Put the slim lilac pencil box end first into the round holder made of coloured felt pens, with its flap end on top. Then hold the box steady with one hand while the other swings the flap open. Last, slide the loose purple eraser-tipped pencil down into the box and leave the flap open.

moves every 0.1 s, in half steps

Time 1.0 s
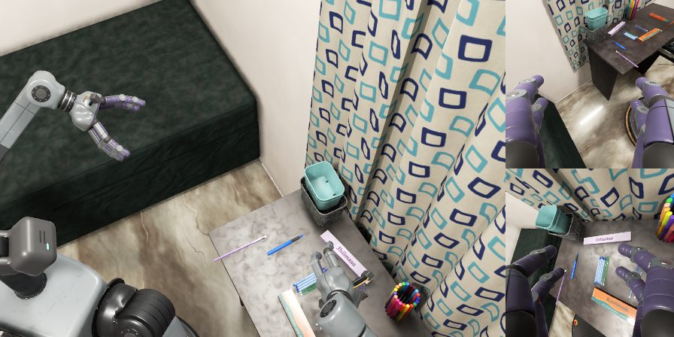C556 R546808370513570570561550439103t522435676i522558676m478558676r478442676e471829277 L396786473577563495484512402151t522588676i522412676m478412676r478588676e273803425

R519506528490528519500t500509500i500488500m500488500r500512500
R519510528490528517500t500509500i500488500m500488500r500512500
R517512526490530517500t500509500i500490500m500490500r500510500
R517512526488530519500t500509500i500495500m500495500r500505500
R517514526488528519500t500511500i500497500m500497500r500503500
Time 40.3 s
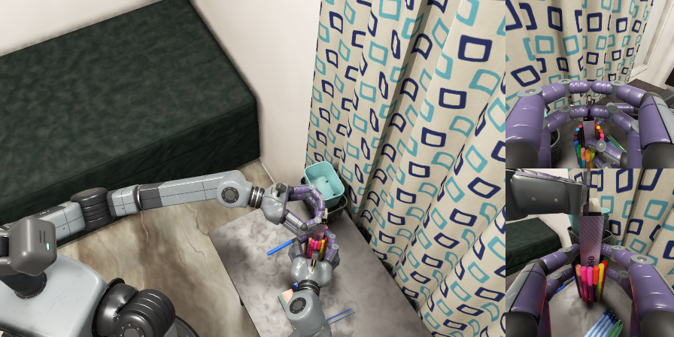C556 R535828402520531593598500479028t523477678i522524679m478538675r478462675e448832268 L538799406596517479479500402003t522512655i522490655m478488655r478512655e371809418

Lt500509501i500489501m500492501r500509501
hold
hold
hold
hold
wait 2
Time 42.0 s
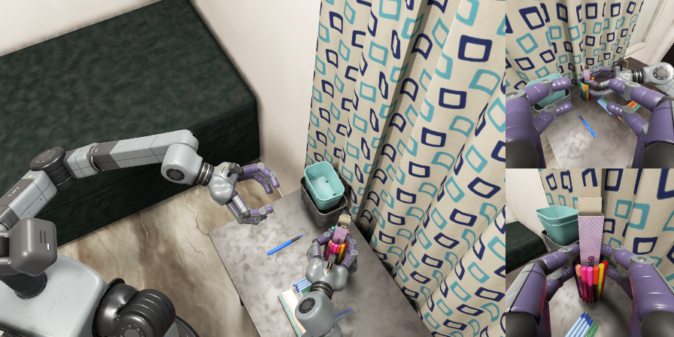C556 R552828397535531589593501463028t523477678i522524679m478538675r478462675e452832270 L499785410588544482479500402058t522538665i522460666m478460666r478539666e344792441

R554500454500518500500 L423484505503502523500
R550498447500518500500 L445488504502502516500
R548500447500518500500 L473492503
R548500447498516500500 L492498501
R549502445498516500500 L498500500500500502500
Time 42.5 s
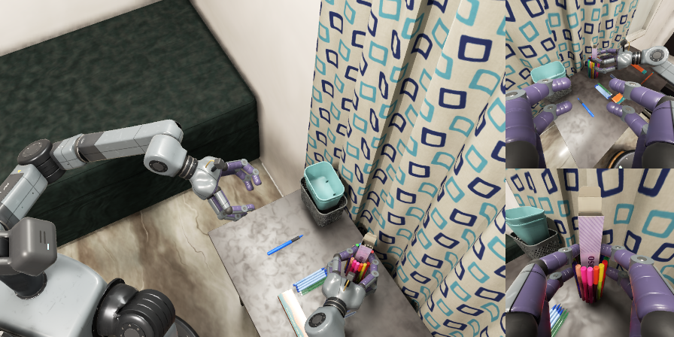C556 R566828383548531582586500449028t523477678i522524679m478538675r478462675e451831268 L489784411583552482479500402059t522539666i522460666m478460666r478539666e337786444

R549500445500516498500
R546500447500516498500
R548500447500518500500
R548500447500518500500
R546500447500516500500
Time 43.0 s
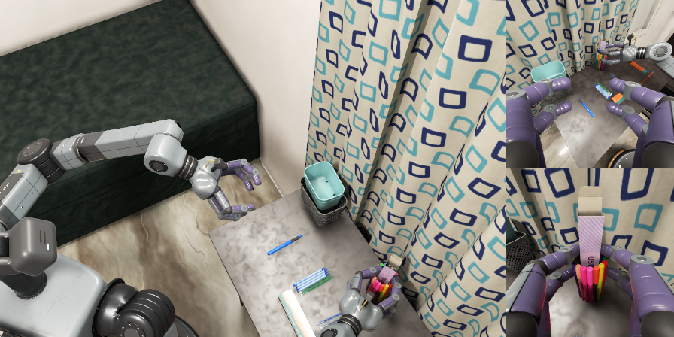C556 R580828368560531574577500436028t523477678i522524679m478538675r478462675e450831267 L489783411583553482479500402059t522539666i522460666m478460666r478539666e337786444

R547500445500516500500
R546500449500516500500
R539500458498514500500
R527500471498510500500
R512500483 L500500500
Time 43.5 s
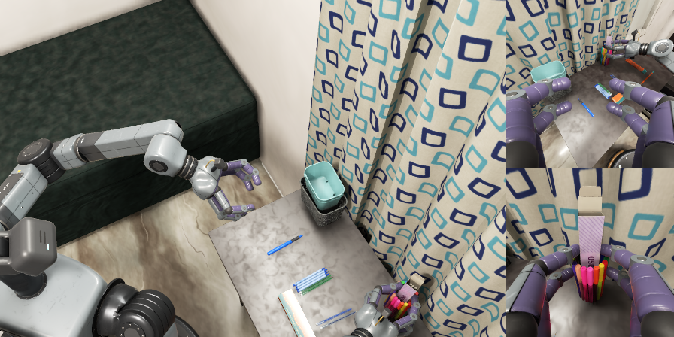C556 R590828356568531566570500428028t523477678i522524679m478538675r478462675e452829266 L489783411583553482479500402059t522539666i522460666m478460666r478539666e337786444

hold
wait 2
Rt500503499i500494498m500494499r500507499
Rt499500500i500499500m500499500r500501500
Rt500499500i500502500m500501500r500499500
Rt500498500i500503500m500503500r500497500
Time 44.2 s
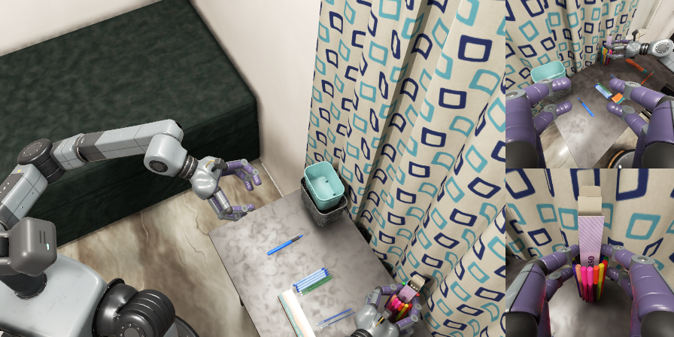C556 R590828356568531566569500428032t522475678i522526679m478539676r478461675e452829266 L489784411583553482479500402059t522539666i522460666m478460666r478539666e337786444

Rt500496500i500504500m500504500r500496500
Rt500490499i500510499m500508500r500492500
Rt500482498i500518498m500515500r500485500
Rt500478498i500522497m500521500r500478500
Rt500482498i500519498m500519500r500481500
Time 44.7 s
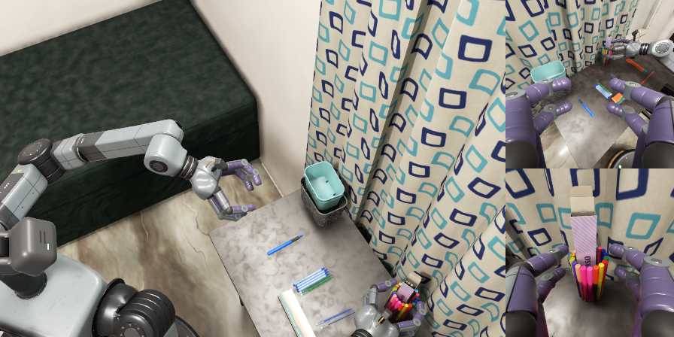C556 R590828356568531566569500428068t522456677i522543677m478555676r478445676e452829266 L489784411583553482479500402059t522539666i522460666m478460666r478539666e337786444

Rt500490499i500511499m500509500r500491500
Rm500501500r500499500
R500500500i500501500m500496500r500504500
Rm500494500r500506500
Rm500493500r500507500
Rm500493500r500507500
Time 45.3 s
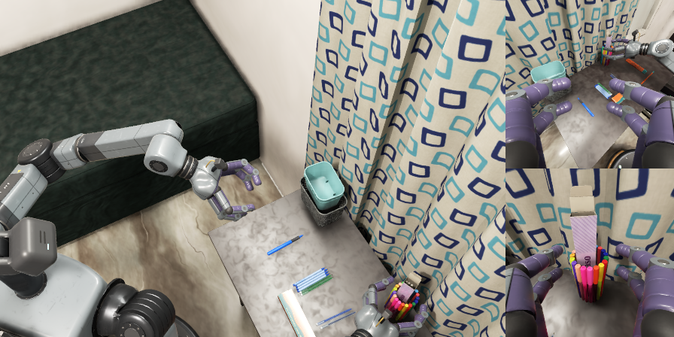C556 R590828356568531566569500428088t522446676i522554676m478560676r478440676e452829266 L489784411583553482479500402059t522539666i522460666m478460666r478539666e337786444

Rr500505500
hold
hold
hold
R493486493e492502501
R484472484e485498494
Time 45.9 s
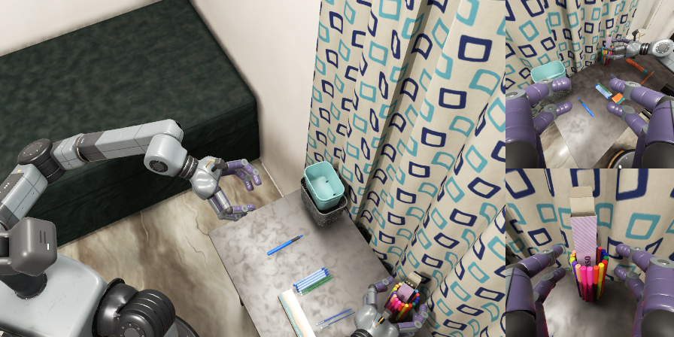C556 R590827355569531566569500428088t522446676i522554676m478554676r478446676e452829266 L489784411583553482479500402059t522539666i522460666m478460666r478539666e337786444

R473456475e478488481
R465444470500502500500
R457436471498504504500
R450436476495508507500e478468465
R447436486493516511500e486484482
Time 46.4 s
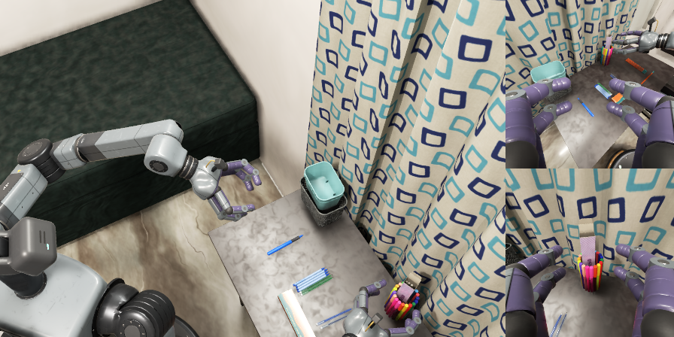C556 R580812348570534563566500425088t522446676i522554676m478554676r478446676e445823259 L489784411583553482479500402059t522539666i522460666m478460666r478539666e337786444

R445438492488522517500e499488490
R444440496488524519500e517486492
R448446496488524519500e532498506
R458456495488520515500e537498508
R472468497491516511500
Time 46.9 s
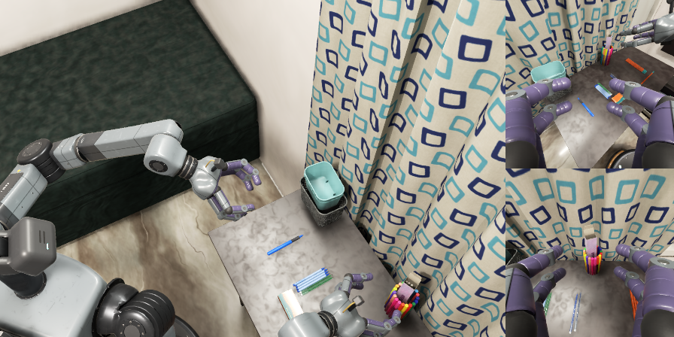C556 R565797345575550543549501413088t522446676i522554676m478554676r478446676e448822258 L489783411583553482479500402059t522539666i522460666m478460666r478539666e337786444

R486484500
hold
R500500500
R500500500
hold
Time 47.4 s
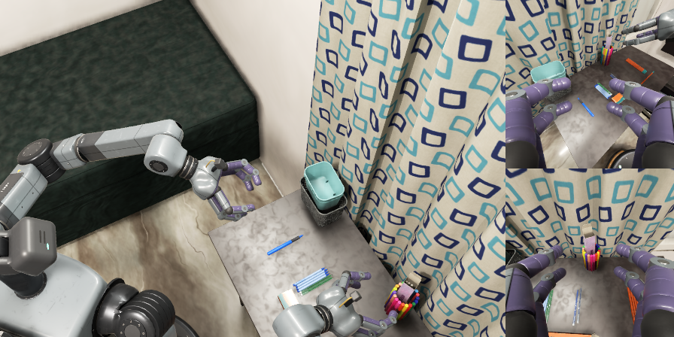C556 R564796345575553539546500411088t522446676i522554676m478554676r478446676e451820258 L489784411583553482479500402059t522539666i522460666m478460666r478539666e337786444

hold
hold
hold
hold
hold
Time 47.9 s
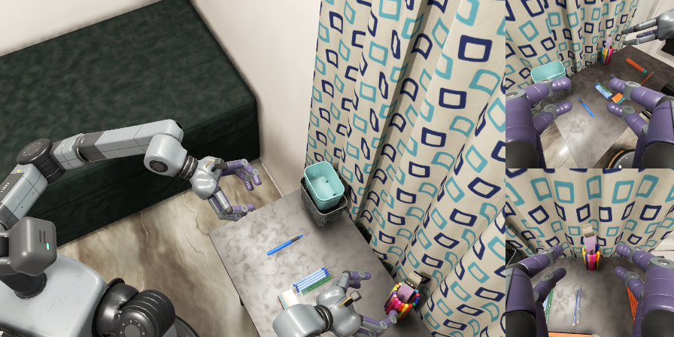C556 R564796345575553539546500411088t522446676i522554676m478554676r478446676e451820258 L489784411583553482479500402059t522539666i522460666m478460666r478539666e337786444

hold
hold
hold
hold
hold
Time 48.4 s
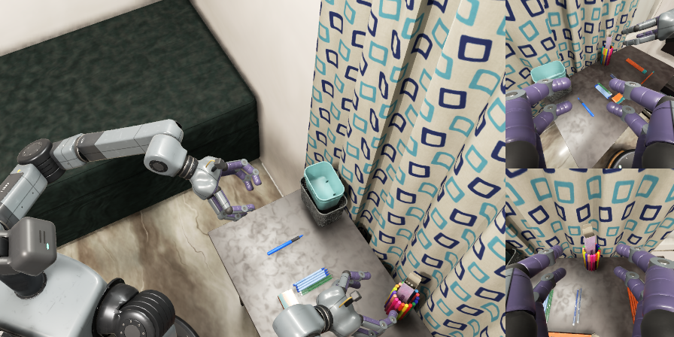C556 R564796345575553539546500411088t522446676i522554676m478554676r478446676e451820258 L489784411583553482479500402059t522539666i522460666m478460666r478539666e337786444

done
